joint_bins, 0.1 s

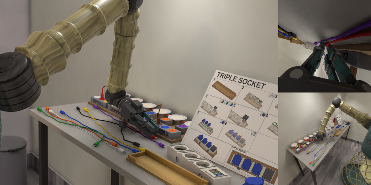R joints 120 16 14 100 -72 -92 -14, 655 -426 874, -40 -83 -40, 90 -43 0, 12. Torso joints 603. Camera -924 -935 1422, 91 33 -24, 35 -94 4

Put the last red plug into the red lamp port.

132 130 129 129 130 129 131 0 128
